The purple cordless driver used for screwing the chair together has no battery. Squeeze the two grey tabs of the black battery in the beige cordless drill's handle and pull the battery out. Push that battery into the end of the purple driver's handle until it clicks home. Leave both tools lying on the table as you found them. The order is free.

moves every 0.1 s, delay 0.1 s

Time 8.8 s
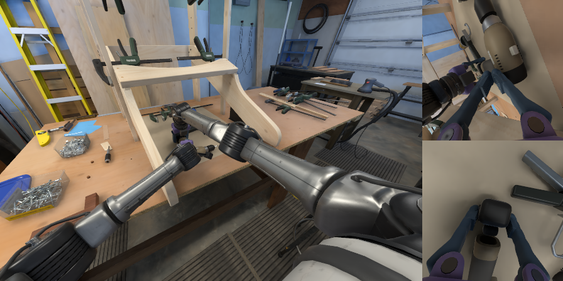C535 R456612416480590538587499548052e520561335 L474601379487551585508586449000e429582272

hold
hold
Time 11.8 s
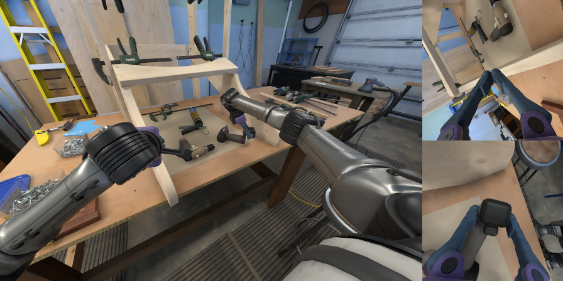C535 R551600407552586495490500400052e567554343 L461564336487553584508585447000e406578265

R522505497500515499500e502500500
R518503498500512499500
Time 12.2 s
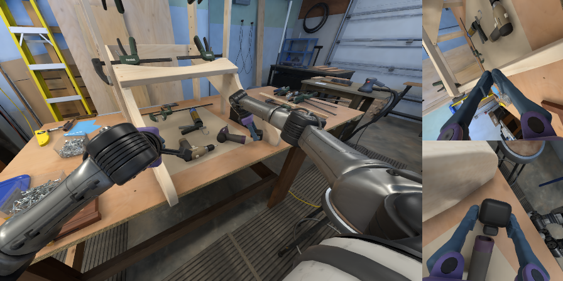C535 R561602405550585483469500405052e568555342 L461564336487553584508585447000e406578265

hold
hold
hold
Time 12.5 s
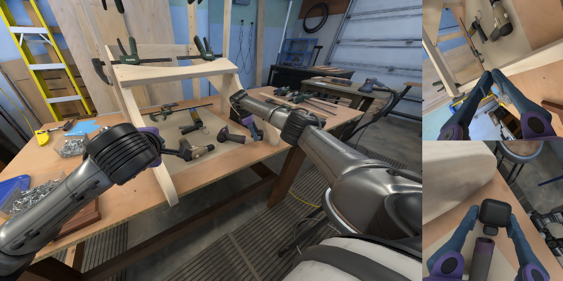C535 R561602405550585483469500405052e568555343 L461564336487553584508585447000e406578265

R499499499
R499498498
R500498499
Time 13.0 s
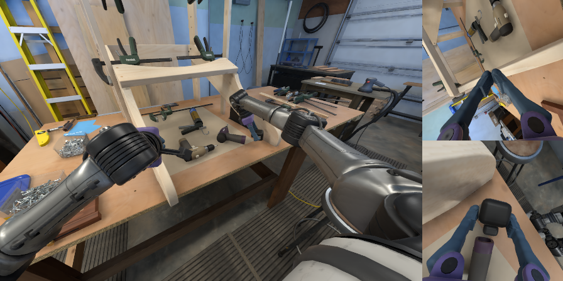C535 R560602405550585483469500405052e569555342 L461564336487553584508585447000e406578265

R497509501500499499500
R495519502500499498500
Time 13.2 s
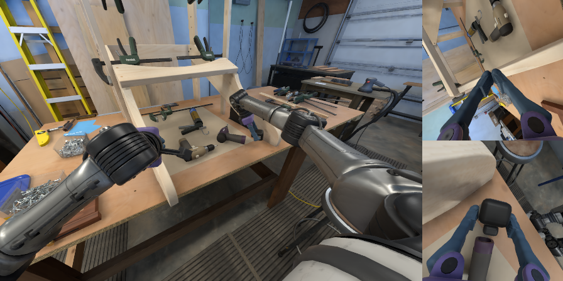C535 R560602405550585484469500405052e568555343 L461564336487553584508585447000e406578265

R495521502499500497500
R495517502
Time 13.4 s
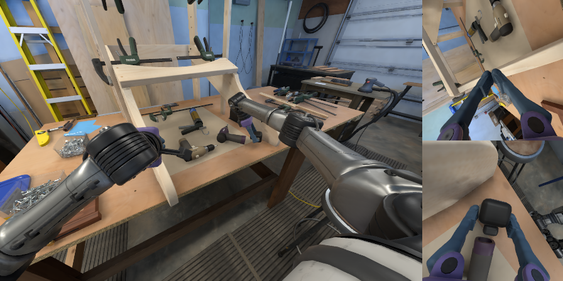C535 R559607406552584483470500405052e564557343 L461564336487553584508585447000e406578265

R494511502500499499500 L500500500
R493506502
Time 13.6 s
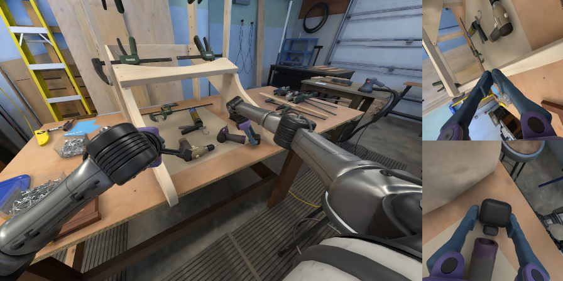C535 R558610406553583483470499405052e562558343 L461564336487553584508585447000e406578265

R492502502
R494499502
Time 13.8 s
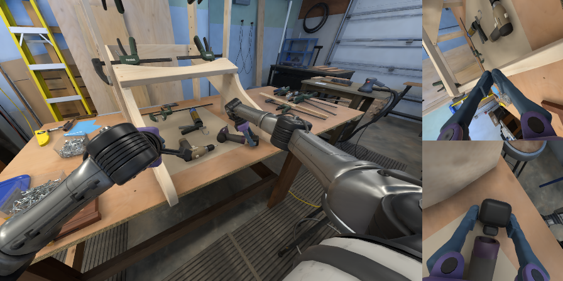C535 R556612406554583483470500404052e559558343 L461564336487553584508585447000e406578265

R493499503
R492500503501500501500
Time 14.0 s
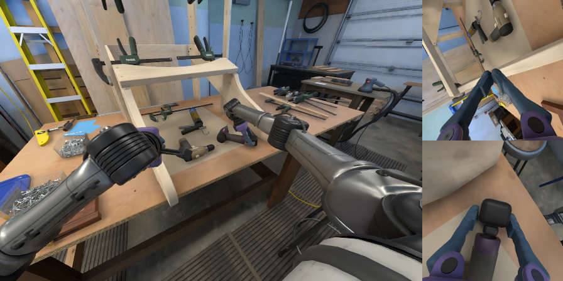C535 R555612407553583483470500404052e558558343 L461564336487553584508585447000e406578265

R492499502502500504500
R492499502502500508500
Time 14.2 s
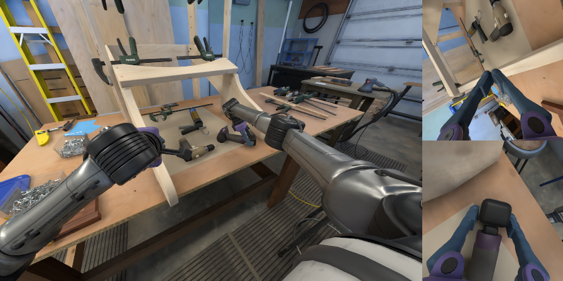C535 R554612407553583484470500404052e555558343 L461564336487553584508585447000e406578265

R493499502502500509500
R492499502503500508500
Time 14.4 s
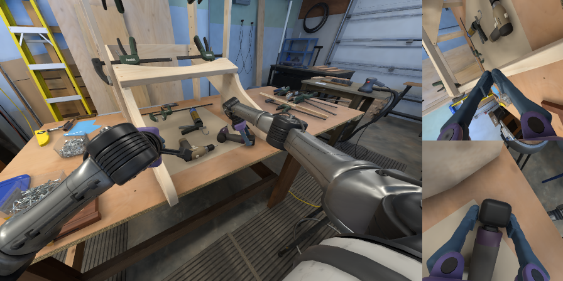C535 R551612408546587485470500404052e559558343 L461564336487553584508585447000e406578265

R493499502502501506500
R495500502
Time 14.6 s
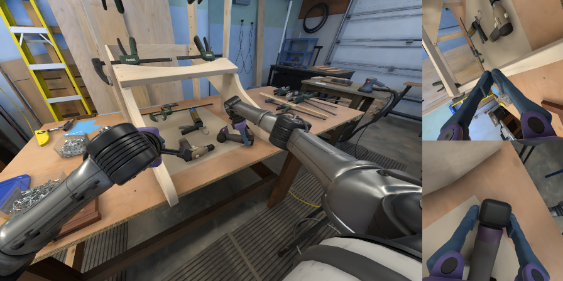C535 R550612408542590487470500405052e560558343 L461564336487553584508585447000e406578265

R496499502500500501500
hold
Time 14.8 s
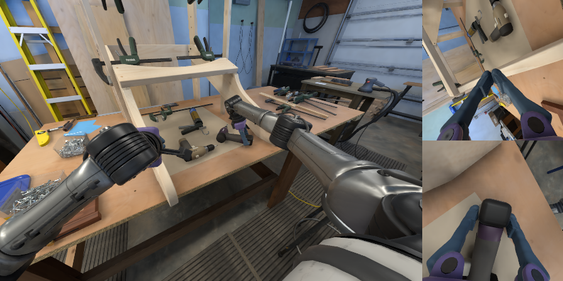C535 R549612409540591487470500405052e560558343 L461564336487553584508585447000e406578265

R499499500
hold
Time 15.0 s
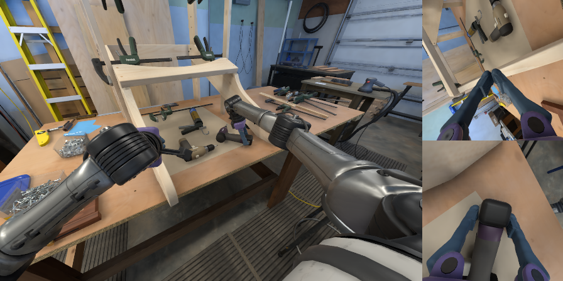C535 R549612409540591487470500405052e559558343 L461564336487553584508585447000e406578265

R499500499500500500524
hold
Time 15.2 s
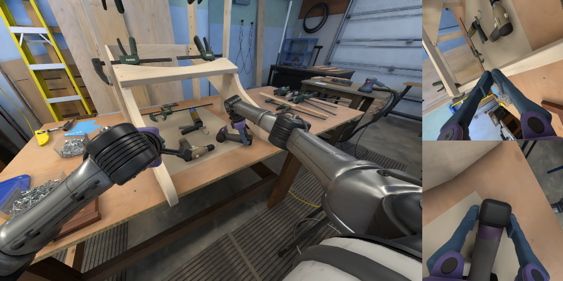C535 R549612409540591487470500405053e559558343 L461564336487553584508585447000e406578265

hold
hold
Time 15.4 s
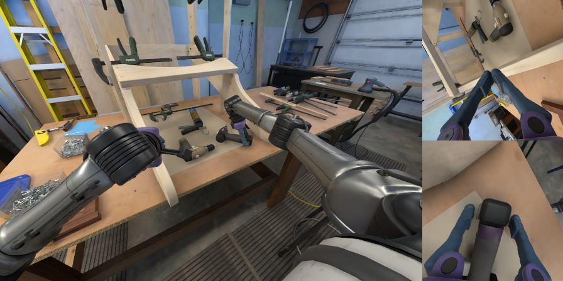C535 R549612409540591487470500405076e559558343 L461564336487553584508585448000e406578265

hold
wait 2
R501489500 L500500500500500500540
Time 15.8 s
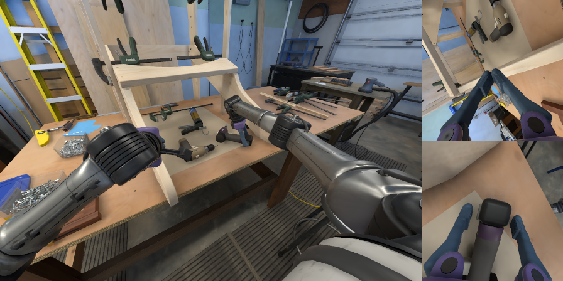C535 R549612409540591487470500405076e559558343 L461564336487553584508585448000e406578265

R500478500 L500500500500500500540
R500470498501500501500 L500500500500500500540
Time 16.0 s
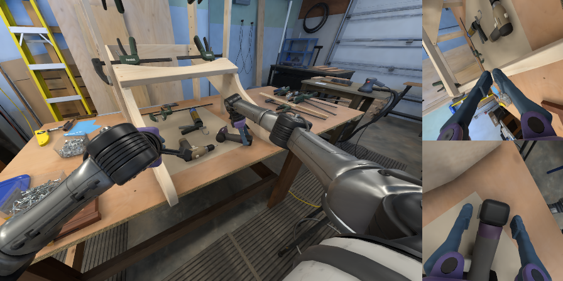C535 R549609409540591487470500405076e560557343 L461564336487553584508585447012e406578265

R499465495501500503500 L500500500500500500536
R498463489501500506500
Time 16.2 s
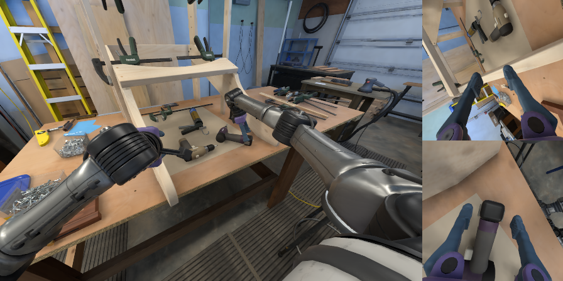C535 R548600408538592488470500405076e564553343 L461564337487553584508585447057e406578265

R496463484502500508500e533485496
R496466480503500509500e536484494
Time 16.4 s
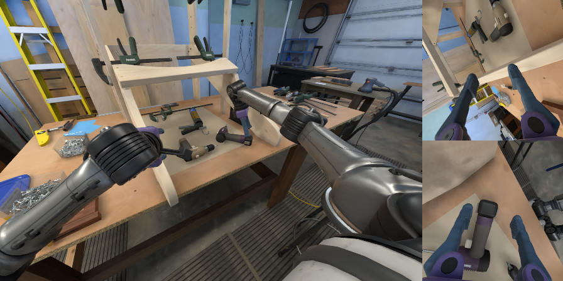C535 R548593405534593490470500405076e568552343 L461564337487553584508585447060e406578265

R496470479503500510500e534484493
R496474481502500510500e530483492
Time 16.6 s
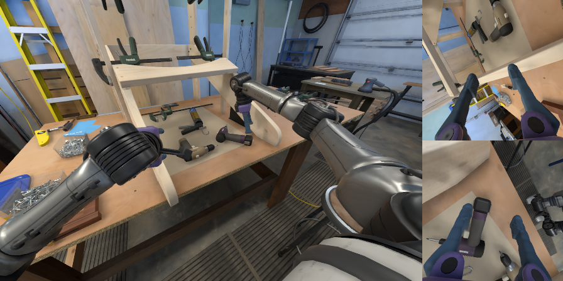C535 R547586401528596493470501404076e576549342 L461564337487553584508585448060e406578265

R496480484501501508500e523484492 Le500502500
R497488490500501505500e511490496
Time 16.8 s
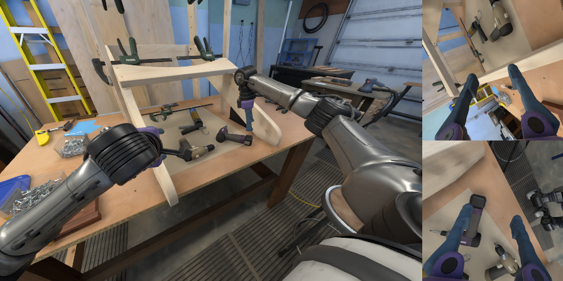C535 R546579396520598495470501405076e585543339 L461564337487553584508585448060e406578265

Re504496498 Le498497501
hold
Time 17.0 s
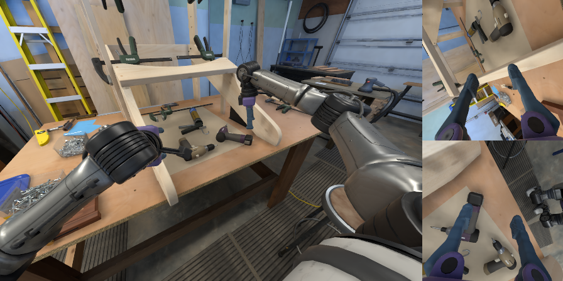C535 R546577395518598495470500405076e586541339 L461563337487553584508585447060e406577266

hold
hold
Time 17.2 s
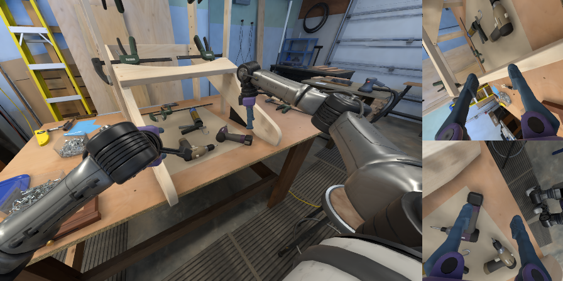C535 R546578395518598494470500405076e586541338 L461564337487553584508585447060e405577265

R500500500
hold
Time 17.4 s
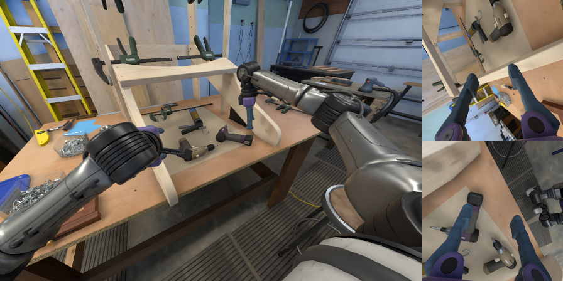C535 R546578395518598494470500405076e586541338 L461564337487553584508585447060e405577265

hold
hold
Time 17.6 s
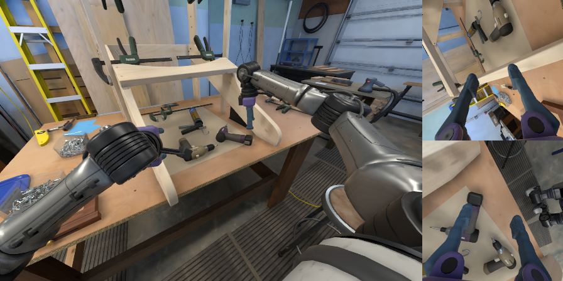C535 R546578395518598494470500405076e586541338 L461564337487553584508585447060e405577265

hold
hold
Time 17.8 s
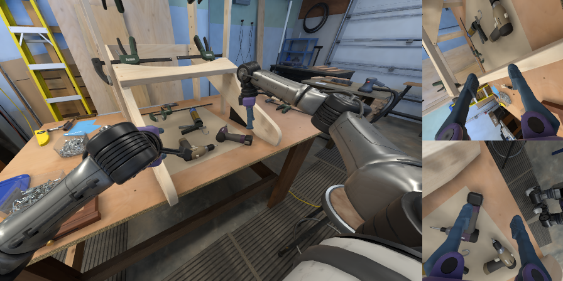C535 R546578395518598494470500405076e586541338 L461564337487553584508585447060e405577265

hold
hold
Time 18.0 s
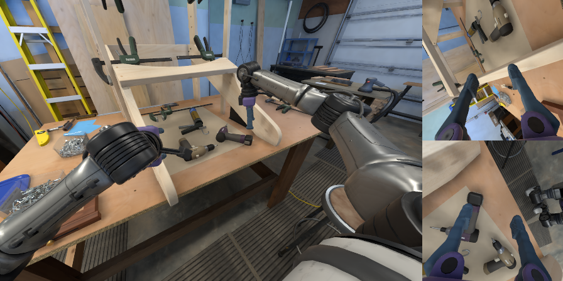C535 R546578395518598494470500405076e586541338 L461564337487553584508585447060e405577265

done
